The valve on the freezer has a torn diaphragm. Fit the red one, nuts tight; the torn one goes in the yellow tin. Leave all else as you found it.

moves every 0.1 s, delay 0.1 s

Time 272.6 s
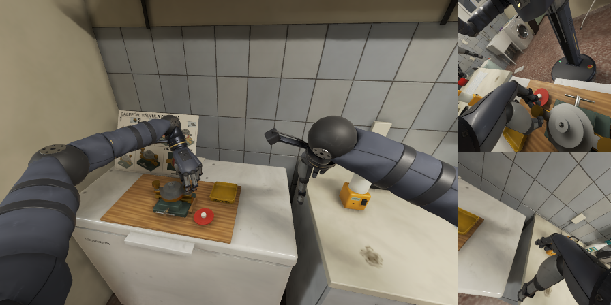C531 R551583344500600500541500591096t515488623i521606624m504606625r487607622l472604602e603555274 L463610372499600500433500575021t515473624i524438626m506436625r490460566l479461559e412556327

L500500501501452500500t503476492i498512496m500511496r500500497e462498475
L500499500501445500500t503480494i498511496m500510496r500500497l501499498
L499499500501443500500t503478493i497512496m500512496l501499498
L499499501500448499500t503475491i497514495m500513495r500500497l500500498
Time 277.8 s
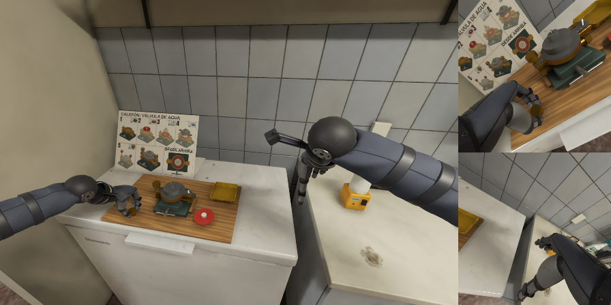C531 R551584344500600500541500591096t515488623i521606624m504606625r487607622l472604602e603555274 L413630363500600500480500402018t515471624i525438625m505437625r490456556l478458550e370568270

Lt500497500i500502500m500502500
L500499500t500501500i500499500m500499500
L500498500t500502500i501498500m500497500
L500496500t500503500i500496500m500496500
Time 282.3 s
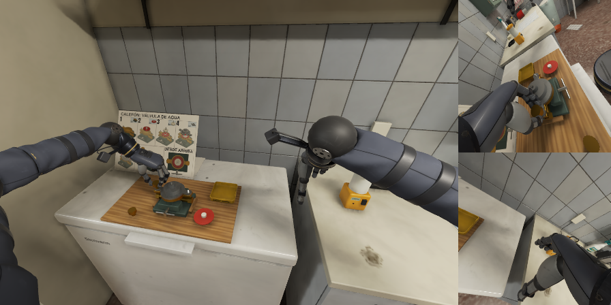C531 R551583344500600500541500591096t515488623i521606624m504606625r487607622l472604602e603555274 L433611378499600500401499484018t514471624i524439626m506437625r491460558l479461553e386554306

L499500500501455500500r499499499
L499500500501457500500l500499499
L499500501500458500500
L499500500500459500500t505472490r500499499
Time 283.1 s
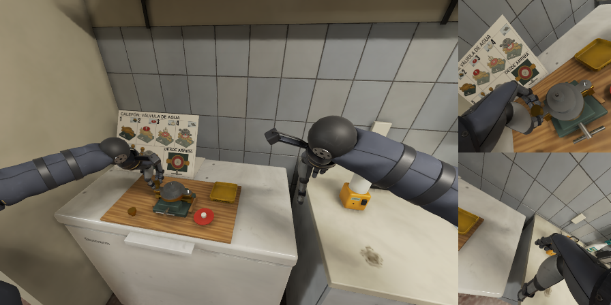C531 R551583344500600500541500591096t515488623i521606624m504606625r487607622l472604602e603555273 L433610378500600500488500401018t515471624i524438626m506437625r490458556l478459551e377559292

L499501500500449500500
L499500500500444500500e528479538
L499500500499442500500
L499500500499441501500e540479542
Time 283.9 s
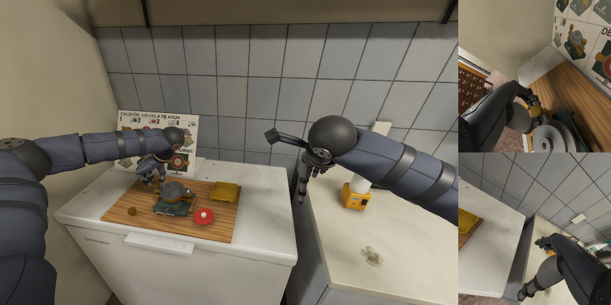C531 R551583344500600500541500591096t515488623i521606624m504606625r487607622l472604602e603555273 L433610379500600501600500496018t515471624i524439626m506438625r490458556l478459551e401548319

L500500499500455500500e525498515
L500500499500469500500
L500500499500485500500
hold
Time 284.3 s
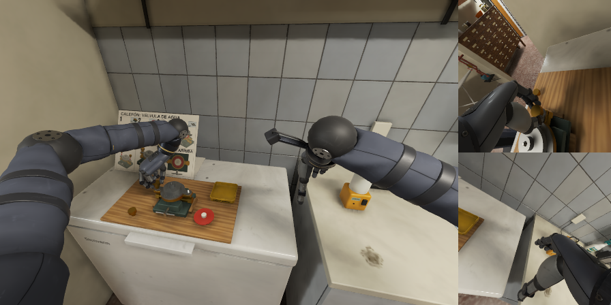C531 R551583344500600500541500591096t515488623i521606624m504606625r487607622l472604602e603555273 L433610378500600500585500552018t515471624i524439626m506438625r490458556l478459551e412548326

hold
Lt502482495i498510497m500508497r500499500
L500499499500502500500t500497500i500502500m500501500r500499500
L500498500500510500500t500501500i500499500m500499500r500501500e497493497
L501497500500521500500t500502500i500498500m500497500r500501500
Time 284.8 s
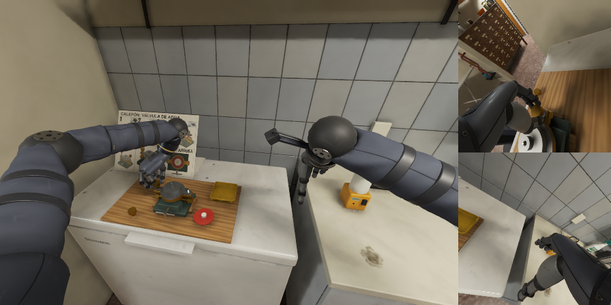C531 R551583344500600500541500591096t515488623i521606624m504606625r487607622l472604602e603555273 L433610378500600500586500551020t515473625i524438626m506437626r490458556l478459551e412548327

L500497500500535500500t500503499i499497499m500496499
L500498500500547500500t500505499i499493499m500495499r500500501l500501501
L500499500500555500500t500502500r500501502l501502503
L500500499500558500500i500496500r500501506l500501505e462502471
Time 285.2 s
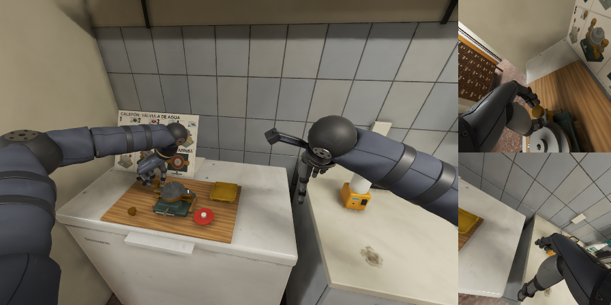C531 R551583344500600500541500591096t515488623i521606624m504606625r487607622l472604602e603555273 L433609379500600500599500485031t515477624i523431625m506431625r490459557l478460552e401546320

L500500499500558500500t500498500i501500500r500501504l500501504
L500500499500558500500i500501500m501500501
L500500500500559500500i500501500r500500502l500500503
L500500500500558500500
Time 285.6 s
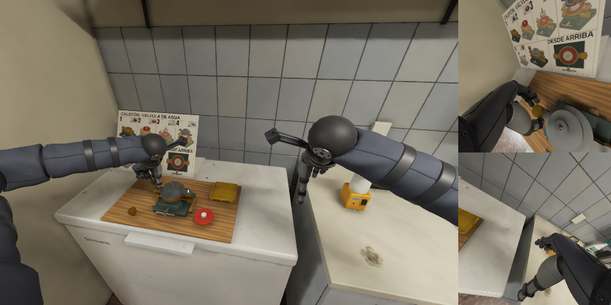C531 R551583344500600500541500591096t515488623i521606624m504606625r487607622l472604602e603555274 L433609378500600500561500421030t515476624i524431625m506431625r490460561l478461556e389549309

L499500500500553500500r500500502
L499500500500548499500r500500502l501500502
L499500500500544499500r500500502
L499500501500542499500r500500502
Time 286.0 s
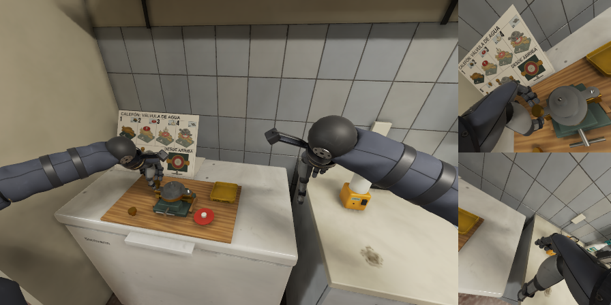C531 R551583344500600500541500591096t515488623i521606624m504606625r487607622l472604602e603555274 L433609378499600500488500401029t515475624i524431625m507431626r490460564l479461559e378558294

L499500501500541499500
L499500500500541499500
L500499500500541500500
L500499501501541500500
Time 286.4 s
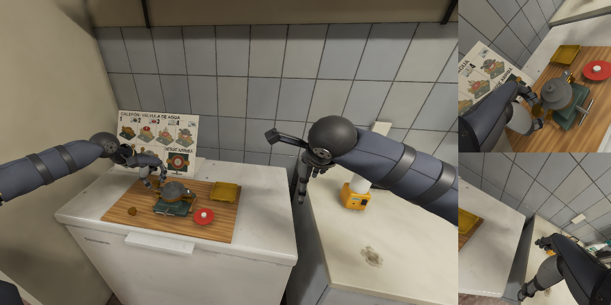C531 R551583344500600500541500591096t515488623i521606624m504606625r487607622l472604602e603555274 L433610378500600500434500425029t515475624i524431625m507431626r490460566l479461560e377559292

L500500500500543500500
L500500500500546500500
L501500500500550500500
L501500500500554500500
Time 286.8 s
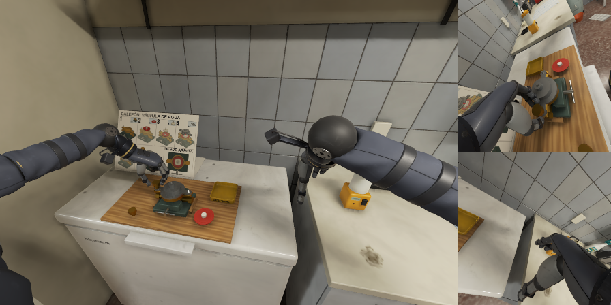C531 R551583344500600500541500591096t515488623i521606624m504606625r487607622l472604602e603555274 L433609379500600500402500481029t515475624i524431625m507431626r490460566l479461560e382556301

L501500500500554500500e540491542
L501500500500546500500
L501500500500533500500
L500501499500517501500
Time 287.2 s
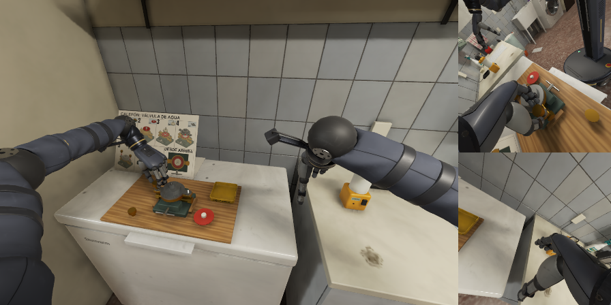C531 R551583344500600500541500591096t515488623i521606624m504606625r487607622l472604602e603555273 L433610379501600500414500550029t515475624i524431625m507431626r490460566l479461560e397553317

L499500499500506501500
L499500499
hold
Lt500496500i500505500m500506500
L501501500
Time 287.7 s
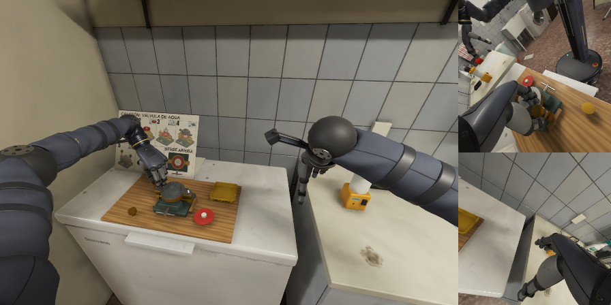C531 R551583344500600500541500591096t515488623i521606624m504606625r487607622l472604602e603555274 L433610379500600500419500559029t515475624i524431625m507431626r490460566l479461560e401553321

L501502499t500496500i500505500m500506499
Lt499501500i500505500
L500501500i500506500m500501500
L500501500t500497500i500501500m500501500
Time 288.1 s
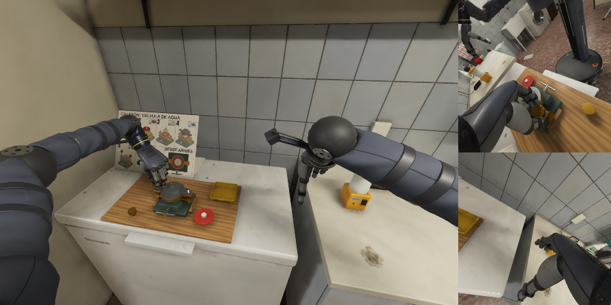C531 R551583344500600500541500591096t515488623i521606624m504606625r487607622l472604602e603555274 L433610378500600500419500559022t515474625i524436626m507436625r490460566l479461560e401553321

L500501500500497500500t501489497i499503498m499505498r500500499l500500499
L499501500500488500500t502481495i498506497m499508497r500500497l500500497
L500500500500476500500t501485496i499506498m500507497l501500497
L500500500500462500500i499507498r500500497e470500473
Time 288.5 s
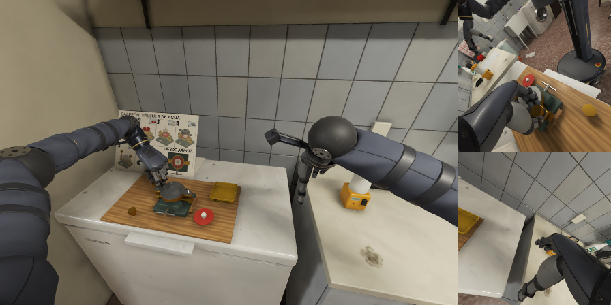C531 R551583344500600500541500591096t515488623i521606624m504606625r487607622l472604602e603555273 L433611378500600500415500552020t515472624i524437625m506437625r490460564l479461558e399553319

L500500500500452500500r500500497l501499498
L500500499501448500500t502485496i499508498m499507497l500500498
L499500499501447500500t503482495m499508497r500500497l500500498
L499500500501451499500t503480494i498509497m499510496r500500497l500500498
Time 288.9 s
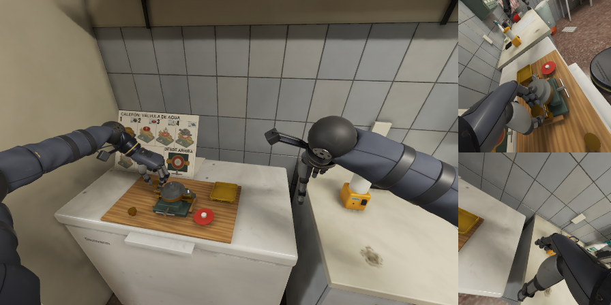C531 R551583344500600500541500591096t515488623i521606624m504606625r487607622l472604602e603555274 L433611378499600500401499490019t514472624i524438625m506437625r491460561l479460555e385555305

L500500500500455499500l500499498
L500500500500457500500r499499498l500499498
L500500500500459500500t504481494l500499498
L500500499501459500500
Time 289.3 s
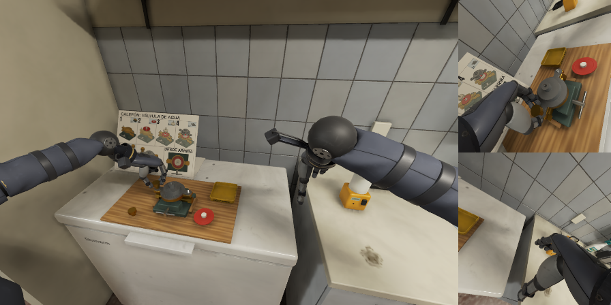C531 R551583344500600500541500591096t515488623i521606624m504606625r487607622l472604602e603555274 L433610378500600499430499429019t514471624i524438625m506437625r490460558l479460553e377559293

L500500499500458500500r500499499l500499499
L500500499500457500500
L500500500500457500500
L501500500499453500500i498511497r500498499e514490524
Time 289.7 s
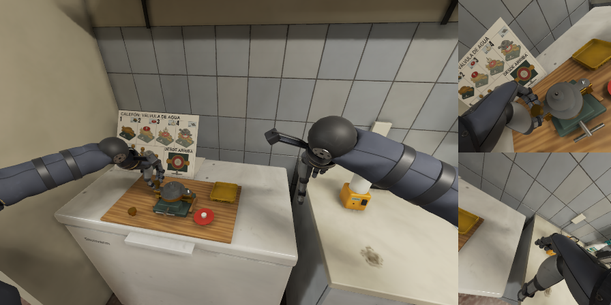C531 R551583344500600500541500591096t515488623i521606624m504606625r487607622l472604602e603555273 L433610378500600500484500401019t515471624i524437625m506437625r490459557l478458551e377559292

Re500499499 L500500499499447500500e522484534
L500500500499443501500
L500500500499441501500e536482543
L501500499499441501500
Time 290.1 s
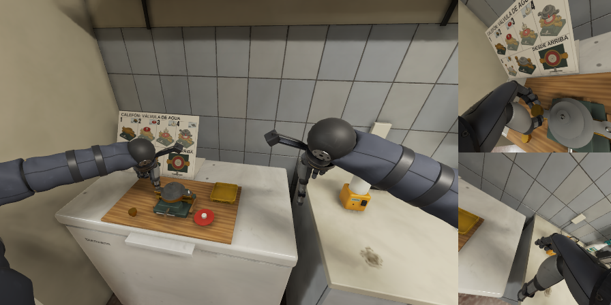C531 R551584344500600500541500591096t515488623i521606624m504606625r487607622l472604602e604556274 L433611379501600500556500417019t516471624i524437626m506437625r490457556l478458551e385555305

L500500499499441501500
L500500499499440501500e541492533
L500500499499440500500
L501500499499446500500e533496521
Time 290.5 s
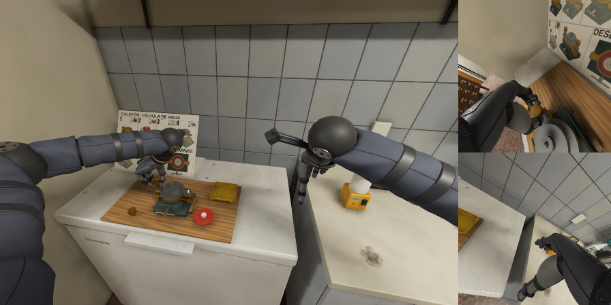C531 R551583344500600500541500591096t515488623i521606624m504606625r487607622l472604602e603555274 L433610379500600501599500490019t516471624i524437626m506438625r490457556l478458551e401549320

L501500499499457500500e527492515
L501500499499472500500t501482494
Le508496504
L501500500500498500500t500487497i499508498m500506498
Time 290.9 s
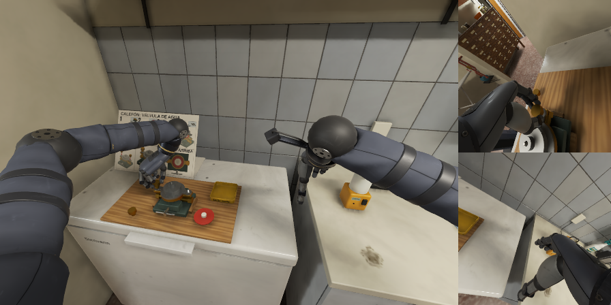C531 R551583344500600500541500591096t515488623i521606624m504606625r487607622l472604602e603555273 L433610378500600500586500551019t516471624i524437626m506438625r490457556l478458551e412547327

Lt500485496i498509497m500507497
Lt501483496i498510497m500508497
Lt500491498i499505499m500504499
L501499499t500500499i501500500m500501500
L500498499500505500500t500502500i500499500m500499500
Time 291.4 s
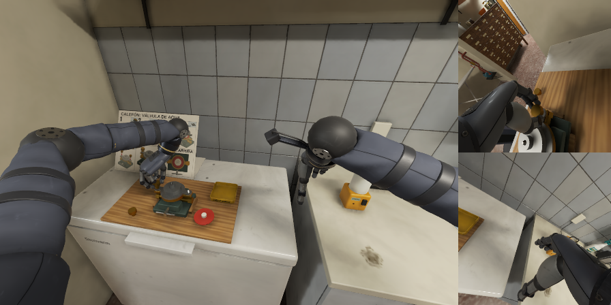C531 R551583344500600500541500591096t515488623i521606624m504606625r487607622l472604602e603555274 L433610379499600500585500553019t516471624i524437626m506437625r490457556l478458551e413546327

L500497500500514500500t500503500i500497500m500497500
L500497500500528500500t500503500i499496500m500496500
L500498499500542500500
L500499499500551500500t500501500i500497500m500497500r500501501l500500501e471495480
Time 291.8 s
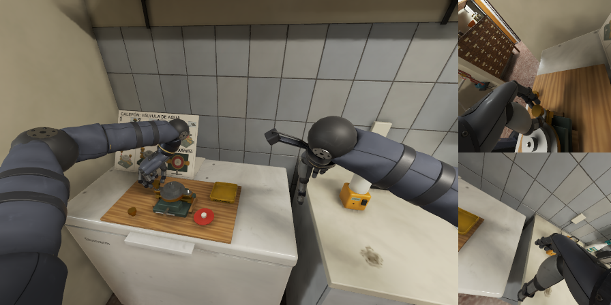C531 R551583344500600500541500591096t515488623i521606624m504606625r487607622l472604602e603555273 L433610378500600500594500533026t516475624i524434626m506434626r490457556l478458551e410546325

L500500500500556500500r500502504l501502503
L500500500500558500500t499499500r500501503l501503504
L500500499500559499500i500500499r500501506l501503504
L500500499500559499500l500501505
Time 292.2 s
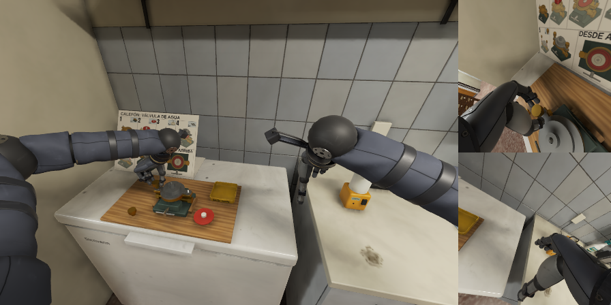C531 R551583344500600500541500591096t515488623i521606624m504606625r487607622l472604602e603555274 L433609379500600500589500455030t516476624i524431626m506431626r490459559l479460554e396546315

L500500500500558500500
L499500500500556500500r500500502l500499503
L499500500500552500500r500500502
L499499500501548499500
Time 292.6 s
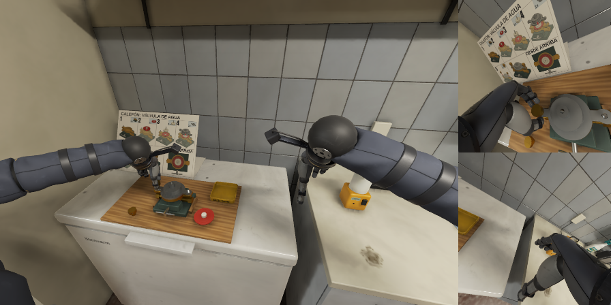C531 R551583344500600500541500591096t515488623i521606624m504606625r487607622l472604602e603555274 L433609378500600499523499403029t515475624i524431625m506431626r490459563l478461559e381555298

L500499501500544499500r500500502
L499500501500541499500r500501501
L499500501500540499500
L499500500500540500500
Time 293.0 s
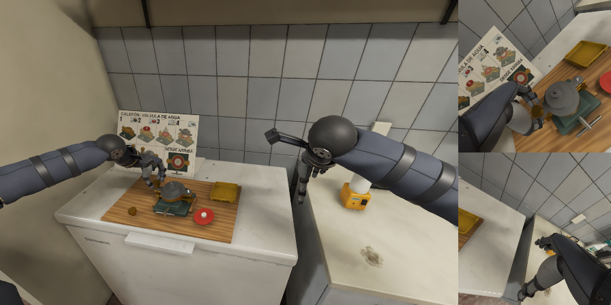C531 R551583344500600500541500591096t515488623i521606624m504606625r487607622l472604602e603555274 L433609378499600500457500410029t515475624i524431625m506431626r490459566l479461560e377559292

L500500500500541500500
L500500500500543500500
L500499501500546500500
L501499501500550500500
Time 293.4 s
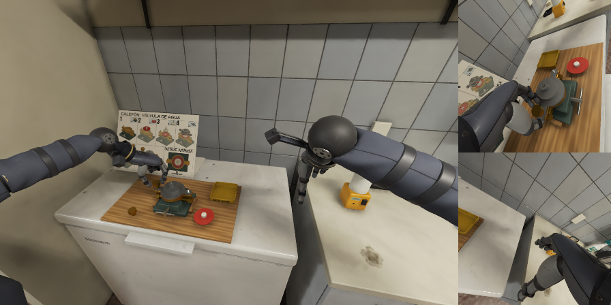C531 R551583344500600500541500591096t515488623i521606624m504606625r487607622l472604602e603555274 L433609378499600500413499450029t515475624i524431625m506431626r490460566l479461560e379557297

L501500500500554499500
L501500500500556499500
L501500500500549500500
L501501499500538500500
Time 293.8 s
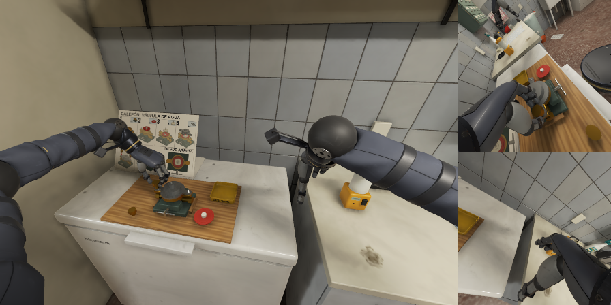C531 R551583344500600500541500591096t515488623i521606624m504606625r487607622l472604602e603555274 L433609378500600500403500525029t515475624i524431625m506431626r490460566l479461560e392554313

L500501499500522500500
L500500499500508501500
hold
hold
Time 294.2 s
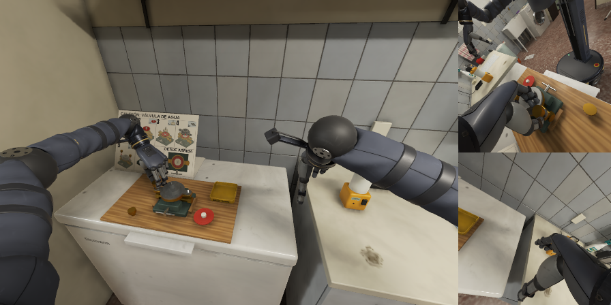C531 R551583344500600500541500591096t515488623i521606624m504606625r487607622l472604602e603555273 L433609378500600500419500558029t515475624i524431625m506431626r490460566l479461560e401554320

L499502500t500497500i500502500m501504499
L499503500t500496500i500504500m501506499
Lt500496500
Lt500501500i500504500m500505500
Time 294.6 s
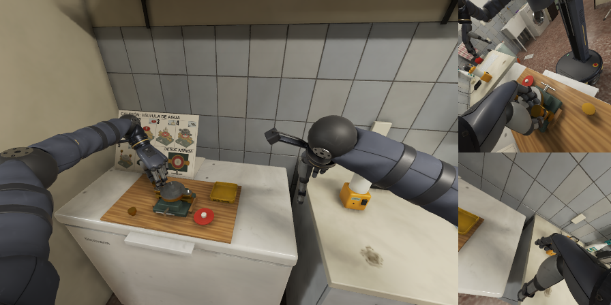C531 R551583344500600500541500591096t515488623i521606624m504606625r487607622l472604602e603555274 L433610378500600500419500558025t515474624i524433625m506434625r490460566l479461560e401554320

L500500500i500504500m500499500
L500500500500499500500i500504500
L500500500500490500500t500498500i499500500m500501500
L500500500500479500500t501491498i499502499m499506499r500500499l500500499e483497486
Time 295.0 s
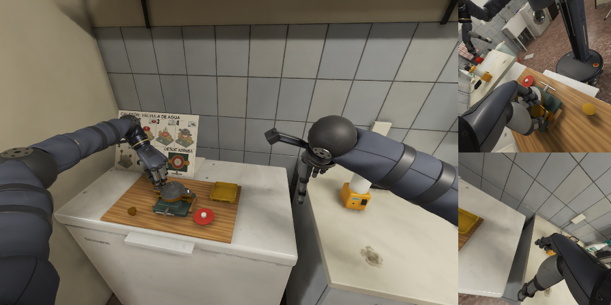C531 R551583344500600500541500591096t515488623i521606624m504606625r487607622l472604602e603555274 L433610378500600500417500557024t515475624i524437625m507435625r490460566l479461560e401554320

L499500500500465500500t501488497i499504498m499507498r500500497l501500497
L499500500500454500500t501490498
L499500499501448500500t501490498i499506499m500506498r500500497
L499500499501446500500t502487497i499507498m500507497r500500497l500500498
